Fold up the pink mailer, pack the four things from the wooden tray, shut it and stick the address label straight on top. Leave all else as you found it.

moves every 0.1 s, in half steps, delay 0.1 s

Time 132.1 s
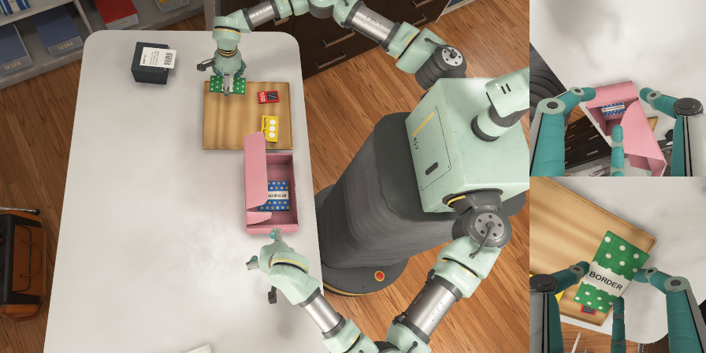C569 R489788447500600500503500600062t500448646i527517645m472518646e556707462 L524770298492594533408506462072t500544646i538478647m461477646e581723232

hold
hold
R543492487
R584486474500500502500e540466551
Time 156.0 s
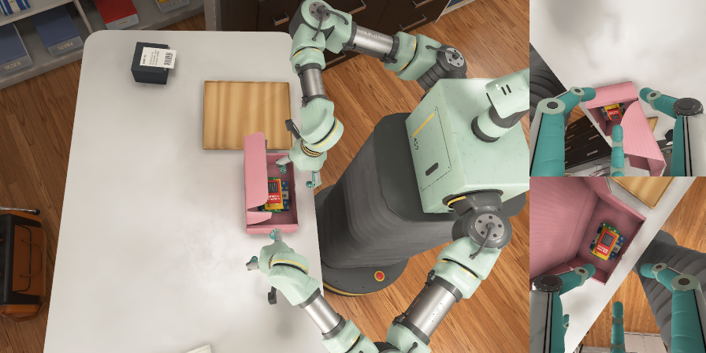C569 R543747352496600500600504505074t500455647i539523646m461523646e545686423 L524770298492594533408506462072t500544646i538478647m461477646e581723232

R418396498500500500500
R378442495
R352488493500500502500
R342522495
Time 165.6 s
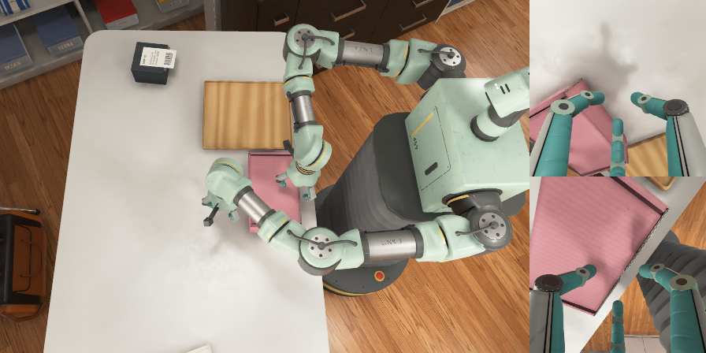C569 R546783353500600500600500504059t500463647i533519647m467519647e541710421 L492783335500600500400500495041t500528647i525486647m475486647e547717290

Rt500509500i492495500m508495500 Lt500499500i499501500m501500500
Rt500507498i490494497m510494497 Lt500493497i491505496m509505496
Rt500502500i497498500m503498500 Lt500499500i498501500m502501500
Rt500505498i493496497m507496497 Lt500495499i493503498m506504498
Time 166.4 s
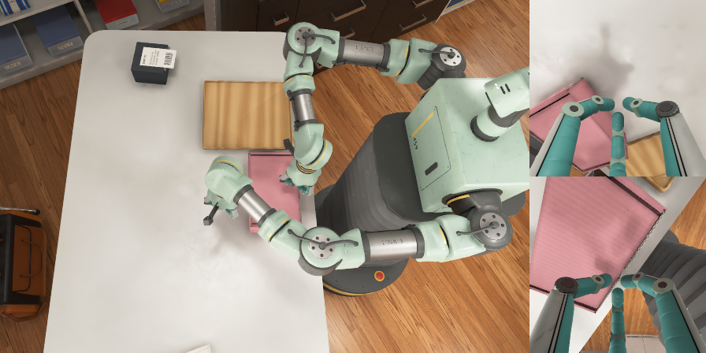C569 R546782353500600500600500504016t500481644i513507642m488507642e539709423 L492782335500600501400500495020t500520645i515491644m484491644e546716292

B522466500
Ri509505504 B522467500
B516476500
Rt500499500 B507489500
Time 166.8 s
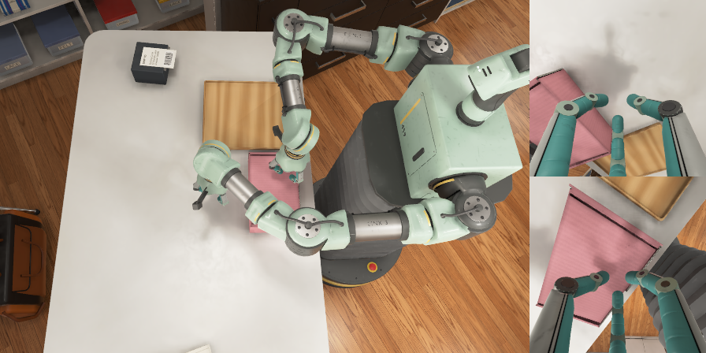C569 R535783368501600499600499503030t500477647i520511646m480512646e530710436 L482783350501600500400501495031t500524647i521488646m479488646e537716305

hold
hold
hold
hold
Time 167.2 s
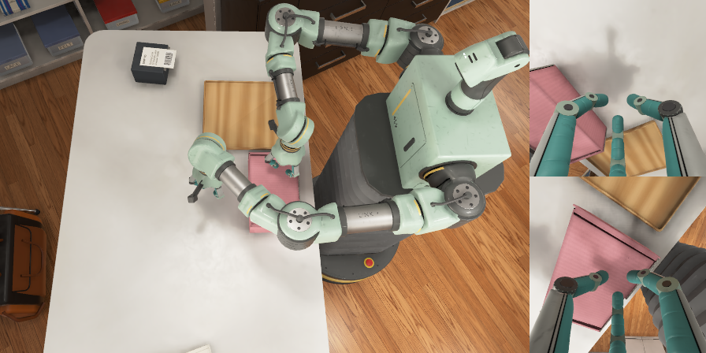C569 R537782366500600500600500504032t500476647i521512646m479512647e530709435 L483781347499600501400499495032t500524647i521488646m479488646e537716303

L493504516
hold
hold
hold
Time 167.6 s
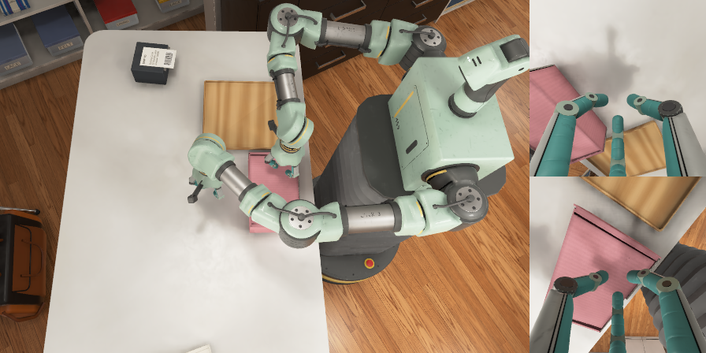C569 R535782368501600500600499504032t500476647i521512646m479512647e530710436 L481782350500600500400500495032t500524647i521488646m479488646e537716305

hold
hold
hold
hold
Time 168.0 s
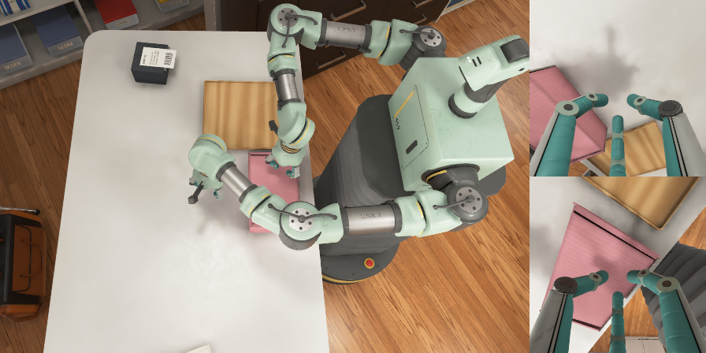C569 R536782367500600500600500504032t500476647i521512646m479512647e530709436 L482782348500600500400500495032t500524647i521488646m479488646e537716304

R467496546499502510500 L502498502
R435492590501502520500
R407488626502504530500
R400486637502502532500
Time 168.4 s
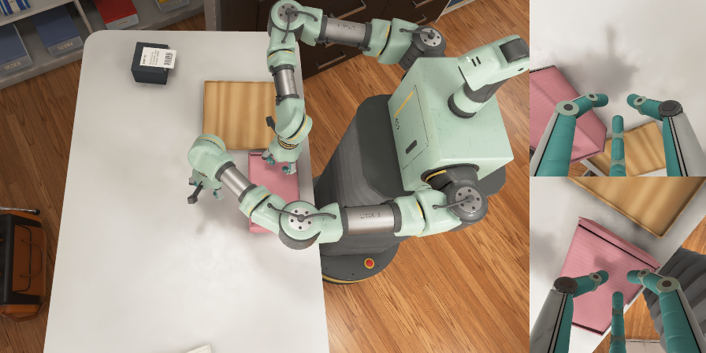C569 R529782375494600500600506503032t500476647i521512646m479512647e532707446 L481782349500600500400500495032t500524647i521488646m479488646e537716304

R398488639502504534500
R398488639502504534500
R398488637502504534500
R398488637502504532500
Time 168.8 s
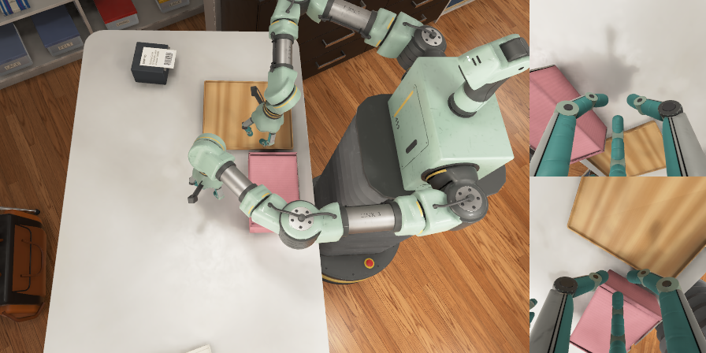C569 R511780398475597501597525501032t500476647i521512646m479512647e540704467 L482782349500600500400500495032t500524647i521488646m479488646e537716304

R398488637502504532500
R398488637502504532500e558512586
R398488637502504534500e557514576
R396488637502504534500e552518564
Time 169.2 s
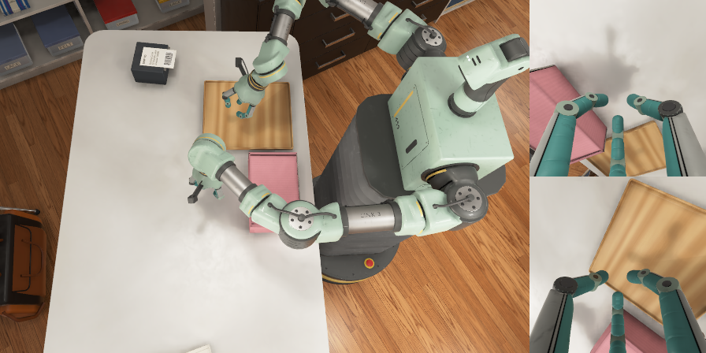C569 R493778421458591502591542499032t500476647i521512646m479512647e550705482 L482782349500600500400500495032t500524647i521488646m479488646e537716304

R398490637502504534500e550524558
R398488635500502534500e543532547
R398486635500502534500e537534539
R396492635500502534500e528534526
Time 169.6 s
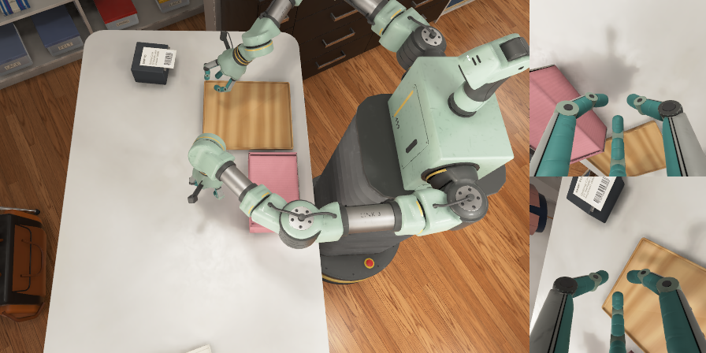C569 R475777444442581503581558498032t500476647i521512646m479512647e558709491 L482782349500600500400500495032t500524647i521488646m479488646e537716304

R395510625500502532500
R396538611500502528500
R406580575501502520500
R421610540
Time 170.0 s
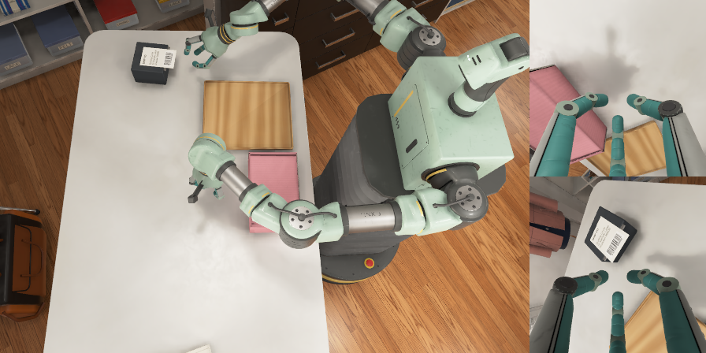C569 R457780465429571503571571497032t500476647i521512646m479512647e559717492 L482782349500600500400500495032t500524647i521488646m479488646e537716304

R449594510
R476554498
hold
hold
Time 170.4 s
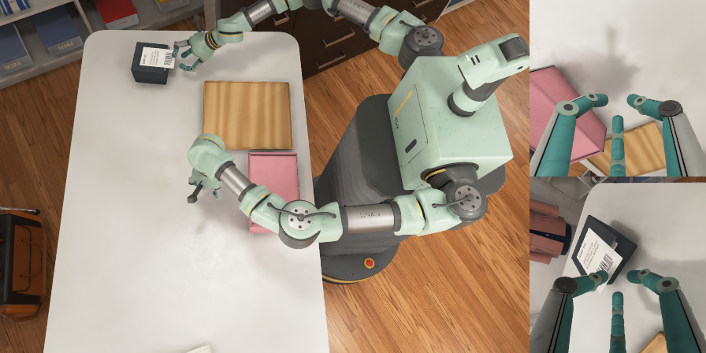C569 R448794469427569504568573497032t500476647i521512646m479512647e554726486 L481782349500600500400500495032t500524647i521488646m479488646e537716304

hold
hold
hold
R502498494
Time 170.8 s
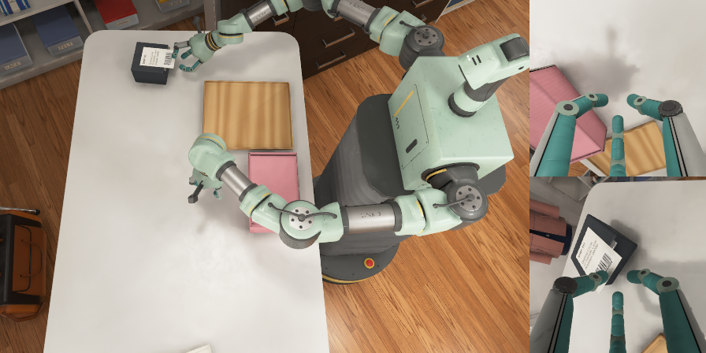C569 R448794469427568504568573496032t500476647i521512646m479512647e554726485 L482782349500600500400500495032t500524647i521488646m479488646e537716304

R503496492
R505496492
hold
hold
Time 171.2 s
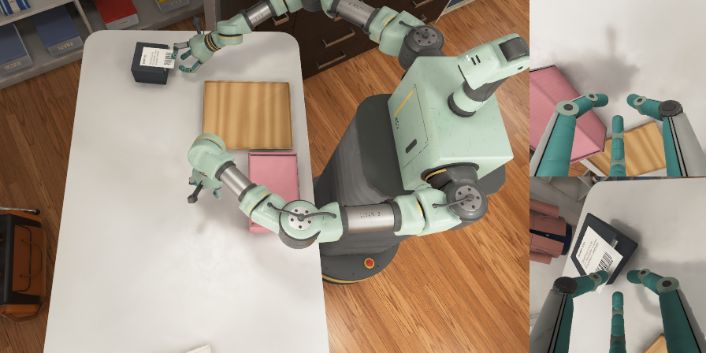C569 R448794468427568504568573496032t500476647i521512646m479512647e554726485 L482782349500600500400500495032t500524647i521488646m479488646e537716304

hold
R488496499
R472496500
R458496499
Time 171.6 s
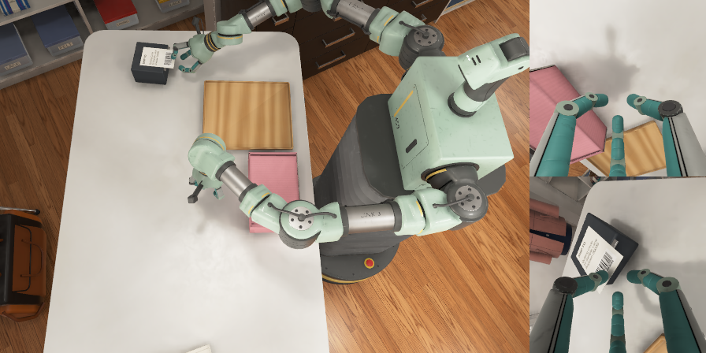C569 R446794468427568504568573496032t500476647i521512646m479512647e552726484 L482782349500600500400500495032t500524647i521488646m479488646e537716304

R456494497e462504447
R470492498e467500458
R486492499
hold
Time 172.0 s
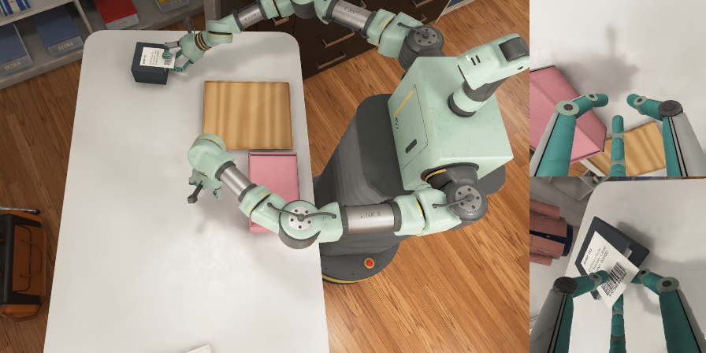C569 R440794468427568504568573496032t500476647i521512646m479512647e548726478 L481782349500600500400500495032t500524647i521488646m479488646e537716304

hold
hold
hold
hold
hold
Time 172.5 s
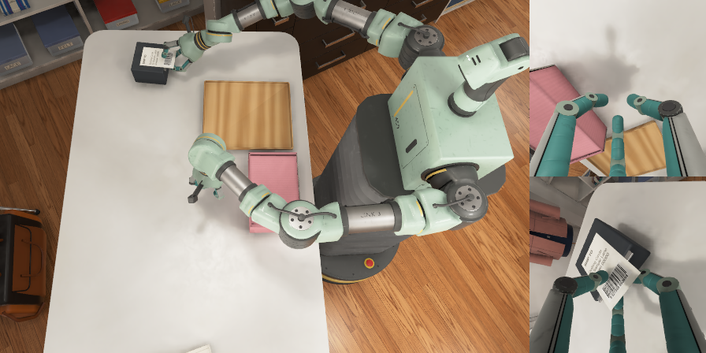C569 R439794468427568504568573496032t500476647i521512646m479512647e548726478 L482782349500600500400500495032t500524647i521488646m479488646e537716304

R508496497
hold
hold
hold
hold
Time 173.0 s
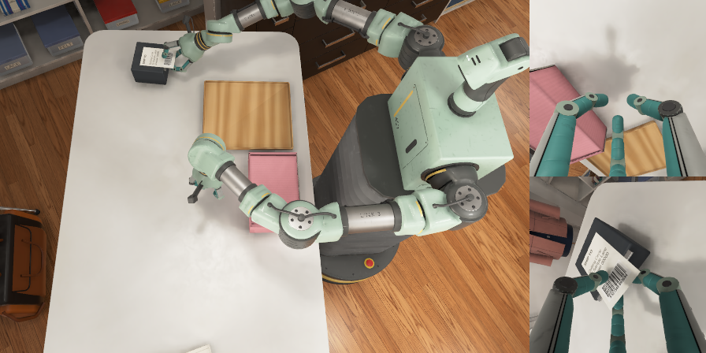C569 R440794468427568504568573496032t500476647i521512646m479512647e548726478 L482782349500600500400500495032t500524647i521488646m479488646e537716304

Rt500505500i496498500m504497500
hold
R506494496t500505500i496498500m505497500
Rt500505500i496498500m505498500
Rt500505500i496498500m505498500
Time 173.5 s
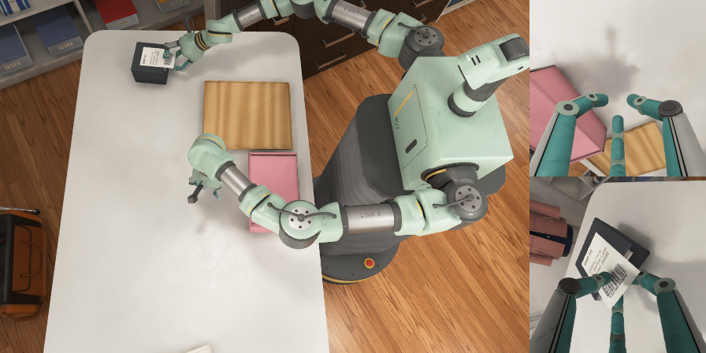C569 R440794468427568504568573496022t500482647i517510646m484509647e548726478 L482782349500600500400500495032t500524647i521488646m479488646e537716304

Rt500505500i496498500m505497500
Rt500505500i496498500m505497500
Ri496498500m505497500
Rt500500499i496497500m501499499
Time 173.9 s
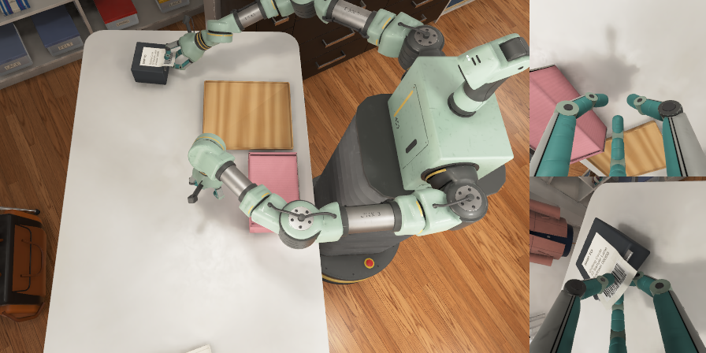C569 R440793468427568504568573496012t500487647i513508647m489507647e548726478 L482782349500600500400500495032t500524647i521488646m479488646e537716304

Rt500503498i498498499m503498498
Rt500507497i495497497m506496496
Rt500511496i492495495m509494495
R504494496i492495495m509494495
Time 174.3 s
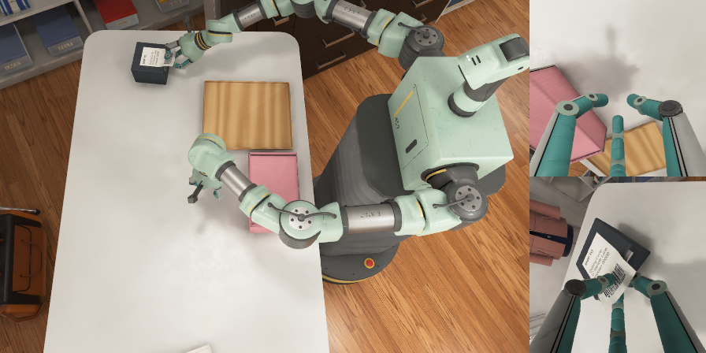C569 R440793468427568504568573496006t500487647i509506646m492505646e548726478 L482782349500600500400500495032t500524647i521488646m479488646e537716304

R506490498t500507497i496498498m506496497
R506488498t500506497i498499498m504498498
R506484498
R506480498
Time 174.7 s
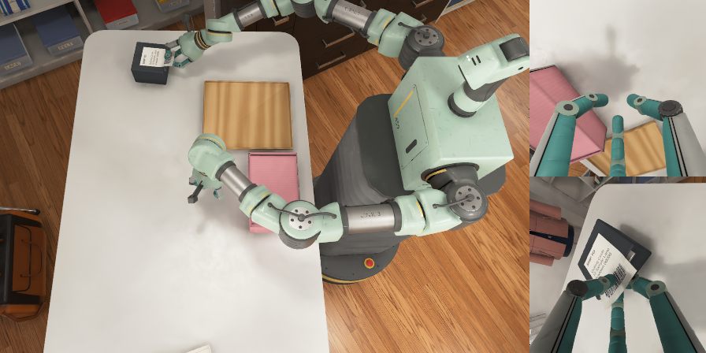C569 R440792468427568504568573496002t500489646i507505644m494504645e548725478 L481782349500600500400500495032t500524647i521488646m479488646e537716304

R506478498
R506480496t500505498i497498499m504497498
R506486496t500506497i496497498m505496497
R506490496t500506497i495497497m506496496
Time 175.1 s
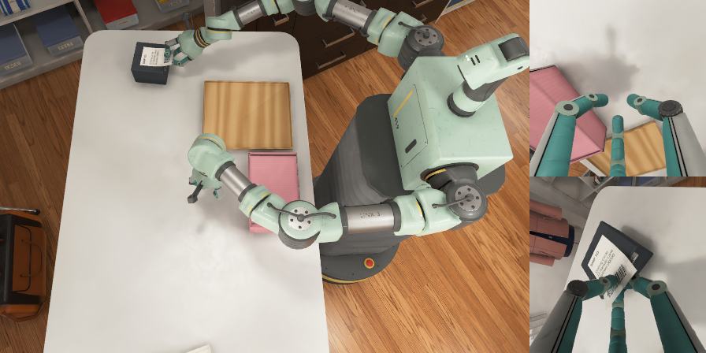C569 R440790468427568504568573496001t500491646i508505644m494504645e548723479 L482782349500600500400500495032t500524647i521488646m479488646e537716304

Rt500507497i494496497m507496496
hold
Ri494496497m507495496
Ri493496496m508495495
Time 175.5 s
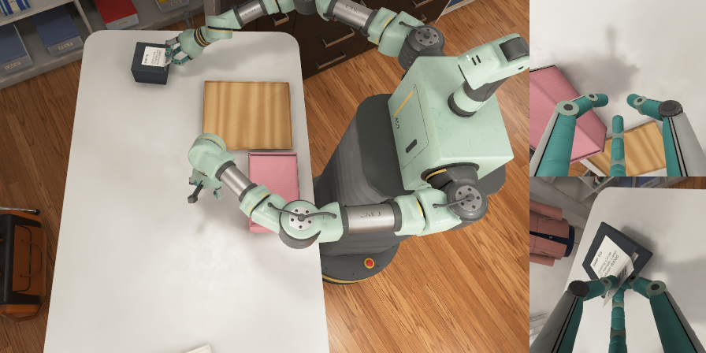C569 R440789468427568504568573496000t500491646i507504644m495504645e548723479 L482782349500600500400500495032t500524647i521488646m479488646e537716304

Rt500507496
hold
hold
R496468498500500494500
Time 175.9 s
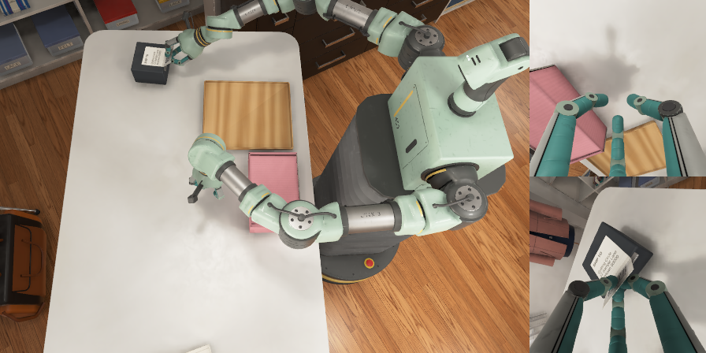C569 R440789468427568504568573496000t500492646i507504644m495504645e548723479 L482782349500600500400500495032t500524647i521488646m479488646e537716304

R486440499499500488500
R472416500499500484500
R464414499499500482500
R460416495499500482500
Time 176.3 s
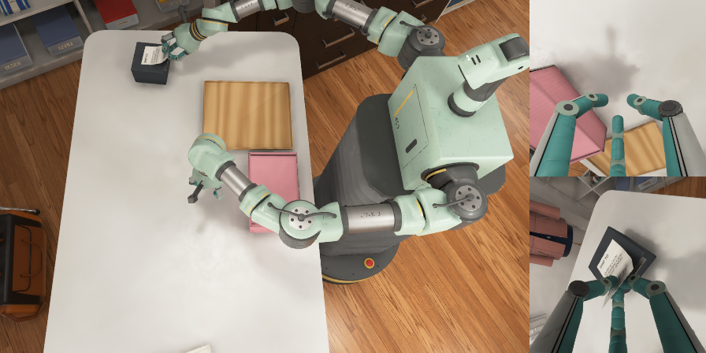C569 R436781469432573504573569496000t500492645i507504644m495504645e544717474 L482782349500600500400500495032t500524647i521488646m479488646e537716304

R466420496499500484500
R490418493
R516422495500500494500
R526440498
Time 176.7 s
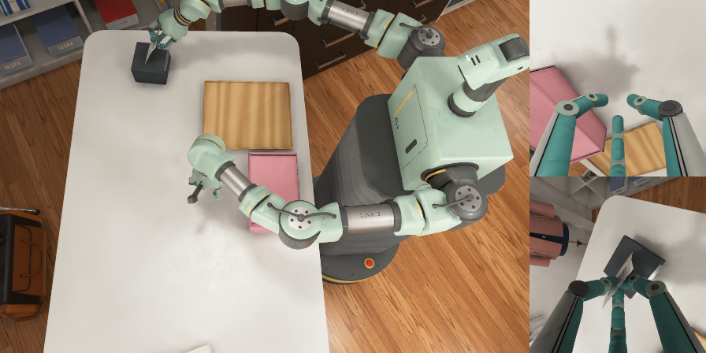C569 R431768468438578503578562496000t500492645i507504644m495504645e539711467 L481782349500600500400500495032t500524647i521488646m479488646e537716304

R524466500
hold
hold
hold
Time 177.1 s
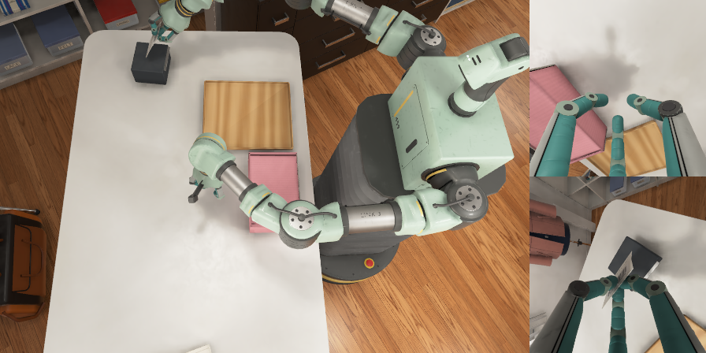C569 R434763469438579503579562496000t500492645i507504644m495504645e541708469 L482782349500600500400500495032t500524647i521488646m479488646e537716304

hold
B497504500
B490514499
B482526497
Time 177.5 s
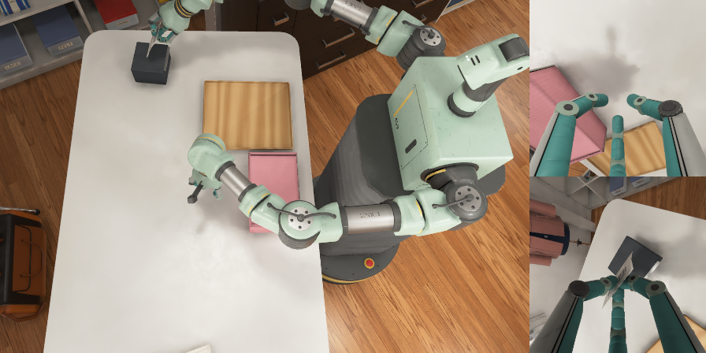C569 R434764468439579503579561496000t500492645i507504644m495504645e543708468 L482782349500600500400500495032t500524647i521488646m479488646e539716302

B477534496
R515482483 B477533497
R511490489 B483524498
hold
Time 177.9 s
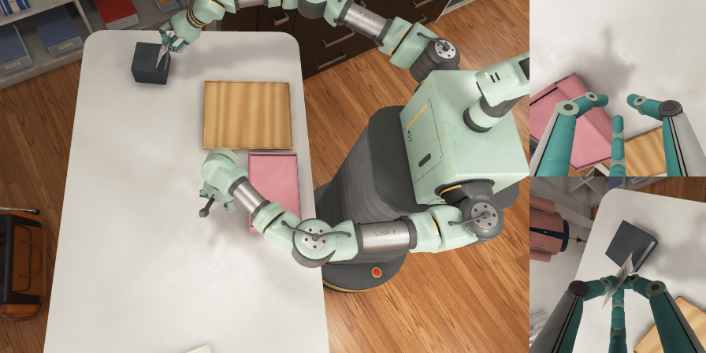C569 R446761456438578504578562496000t500492645i507504644m495504645e553708457 L493781335499600501400499496032t500524647i521488646m479488646e547716290

hold
R488518521
hold
hold
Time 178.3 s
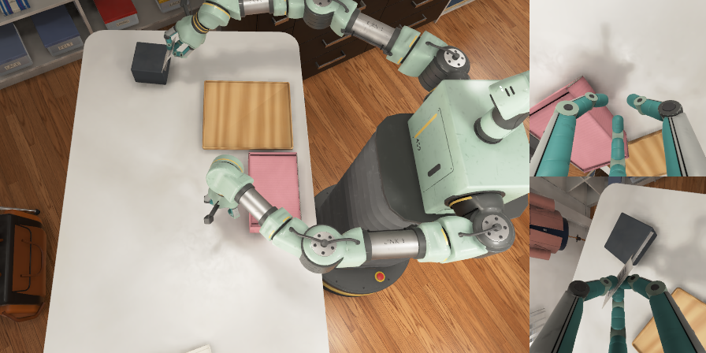C569 R445765458439579504579561494000t500492645i507504644m495504645e553709456 L492783338501600500400501496032t500524647i521488646m479488646e547716292

hold
hold
hold
hold
